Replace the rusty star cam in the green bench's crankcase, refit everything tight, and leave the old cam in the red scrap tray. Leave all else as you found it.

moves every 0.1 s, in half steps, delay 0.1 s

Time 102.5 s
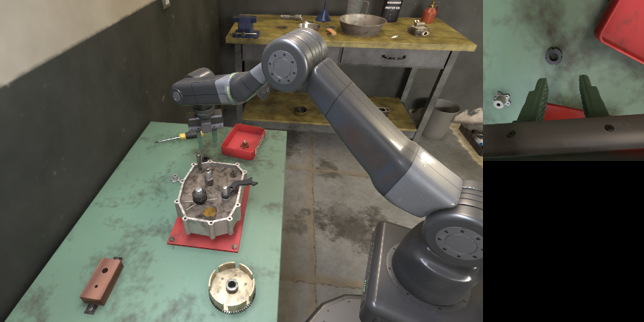C540 R466648447501600500598499521037e523551385

R421498437500484500500
R425504440500484500500
R435512446500486500500
R458526464500486500500
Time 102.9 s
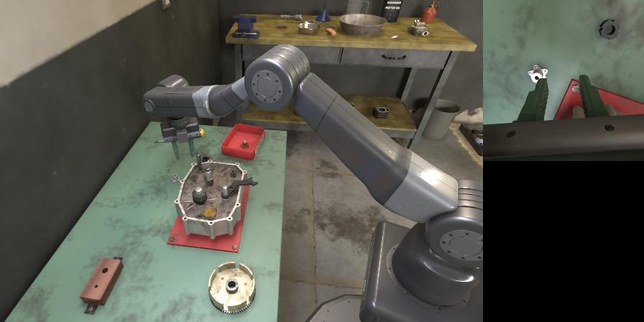C540 R448648434500600500595499533037e515558378

R481534483500486502500
R494522496
R500506498
hold
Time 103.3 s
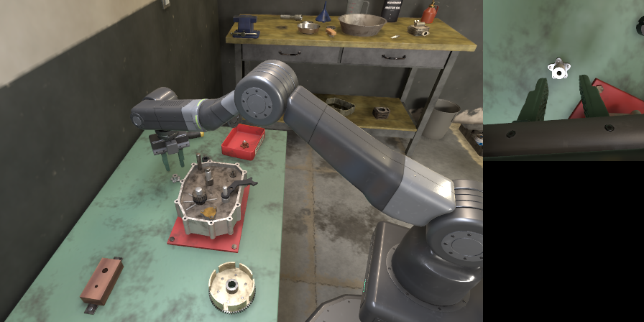C540 R444654430500600500592500540037e513562377

hold
R498520498
R494542496
R494546496
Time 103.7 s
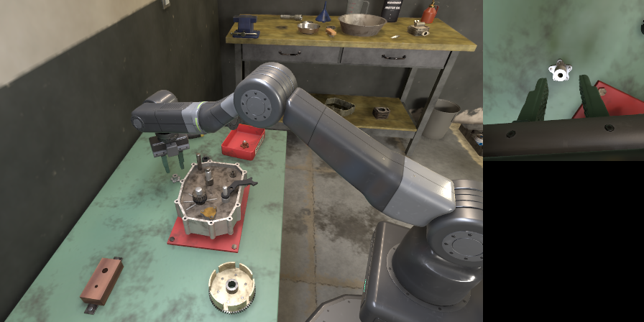C540 R443659430500600500592500539037e511565378

R498536498
R502518498
R502504498
hold
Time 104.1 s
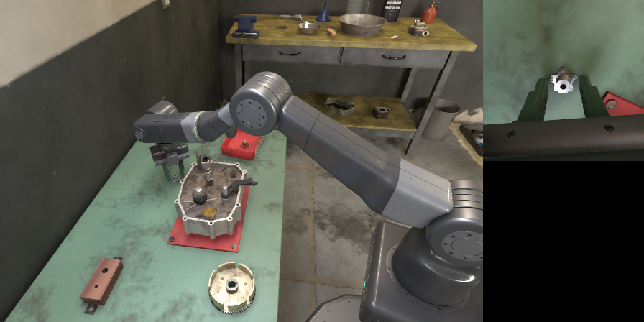C540 R442664430500600500592500539037e510567378

R502498498500500500463
hold
hold
hold
hold
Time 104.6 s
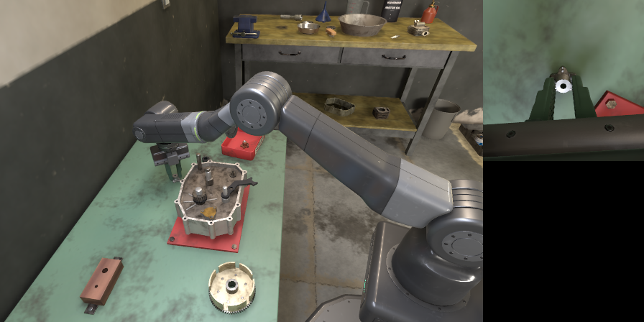C540 R443664430500600500592500539017e510567378

hold
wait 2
R502468500500502500500
R502436498500508500500
R508410496500512500500
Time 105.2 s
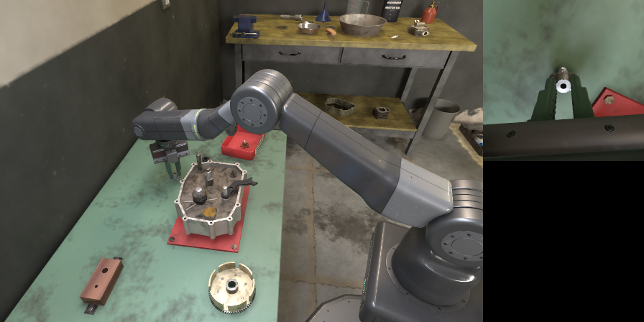C540 R443657430500600500593500537017e512564377

R516402493500514500500
R527398490500516500500
R537402486498516500500
R551410483498516500500
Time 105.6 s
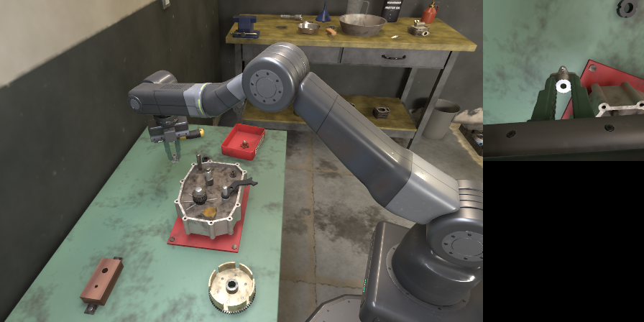C540 R448635428499600500597501526017e519548374

R563422478500516498500
R578444472500514498500
R590468467500514500500
R596484466500516500500
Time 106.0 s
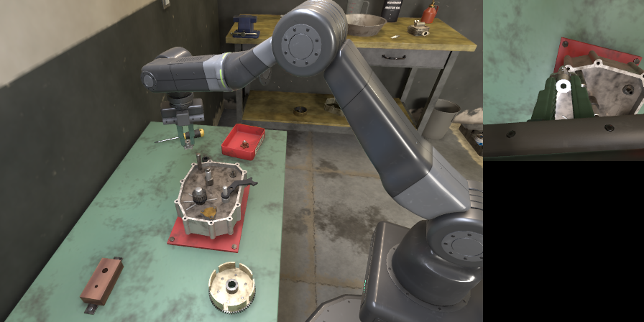C540 R464623422499600500599501514017e532529369

R594492465500516498500
R576502470500516498500
R559512477500516500500
R559534477500516500500
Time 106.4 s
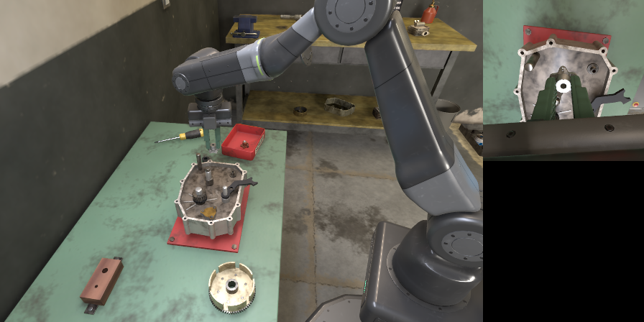C540 R482624416500600500600500502017e543519364

R561552478500516500500
R549556483500514500500
R531548490500514500500
R514528495
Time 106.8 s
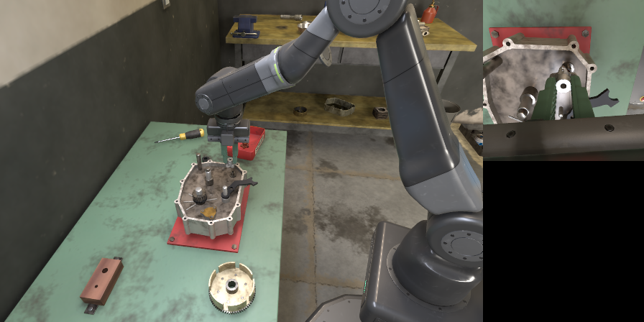C540 R492635412500600500600500490017e545518364

R504508496
R502498498500500500500
hold
hold
hold
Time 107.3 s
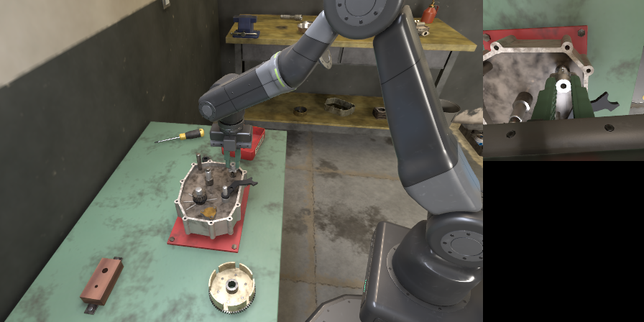C540 R492637412500600500599500489017e545518364

R500500498
R500504498
R500510498
R502516500
R502518500
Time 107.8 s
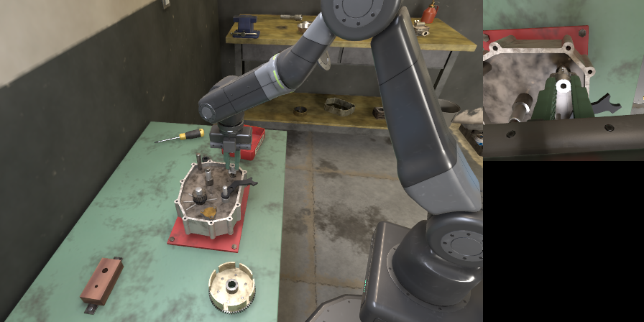C540 R492639412500600500599500489017e544519365

R502516498
R500512498
R500508498
R502504498
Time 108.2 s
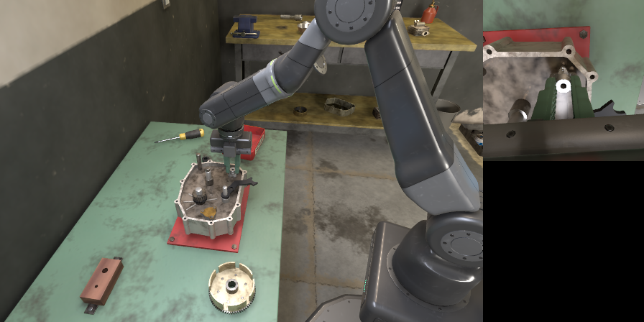C540 R492642412500600500599500489017e542520365

hold
hold
R502502500500500500514
hold
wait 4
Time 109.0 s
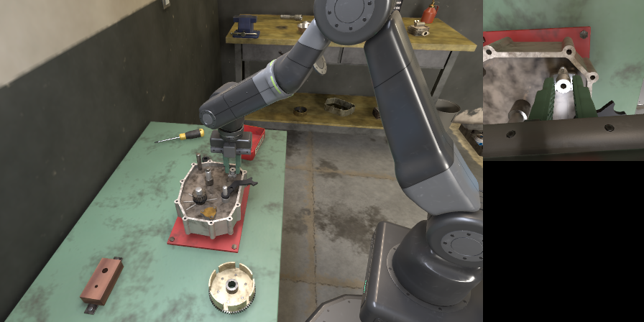C540 R492642412500600500599500489031e542520366

R502498498
hold
hold
R502474500500498500500
R502452506500494500484
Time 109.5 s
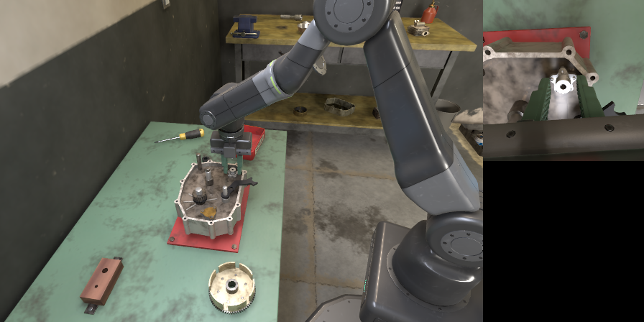C540 R492641412500600500599500490031e543519365

R505456524500490500500
R509478545500486500500
R512500569500484500500
R515514587500484500500
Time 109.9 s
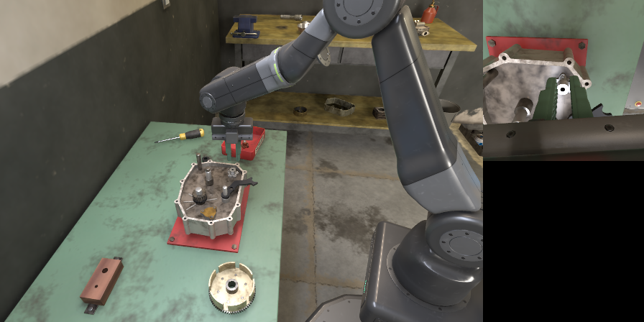C540 R494636424500600500600500501015e545520369

R517522593500484500500
R517526593500484500500
R517530591500484500500
R515532591502484500500
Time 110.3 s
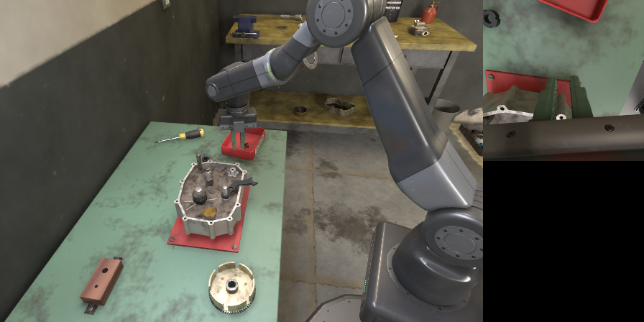C540 R497641443500600499599500512015e543529383

R515532591502484500500
R515534589502484500500
R515536589502484500500
R515534585500484500500
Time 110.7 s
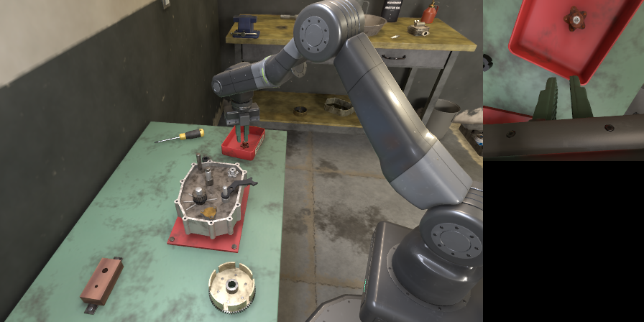C540 R500649463500600500597500525015e541541396

R512526569500484502500
R509518549502484502500
R507508524502490500500
R502502506
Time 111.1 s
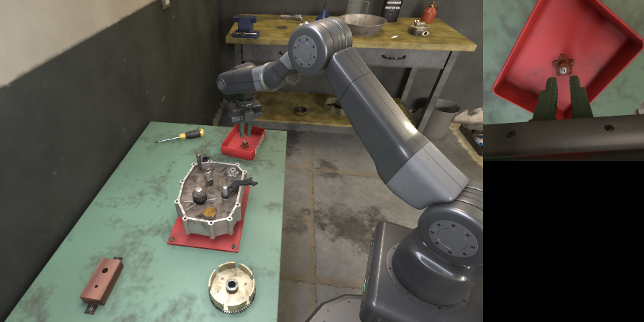C540 R502654475500600500594500535015e541549404

R500498498
hold
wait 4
R500496498
hold
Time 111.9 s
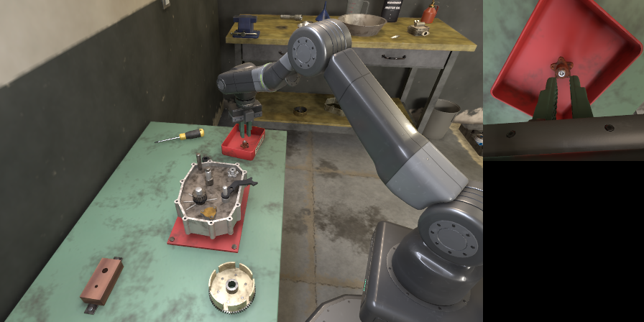C540 R502654475500600500594500535015e541550404

hold
R500498496
R498508498
R498522500
R498528500
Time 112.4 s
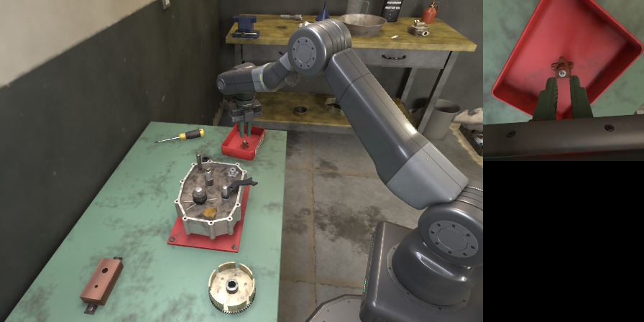C540 R502656475500600500594500535015e540551405

R500524498
R500518498
R500514498
R500508498
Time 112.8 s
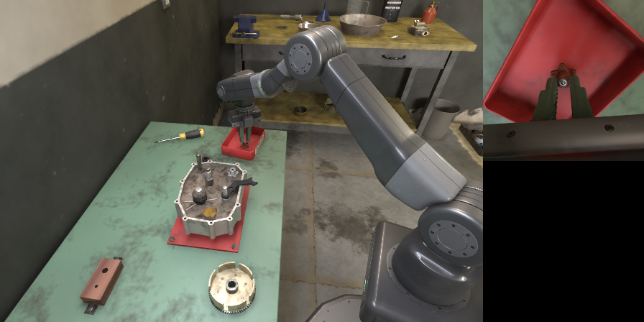C540 R502661475500600500594500535015e540554406

hold
hold
R502504496500500500485
hold
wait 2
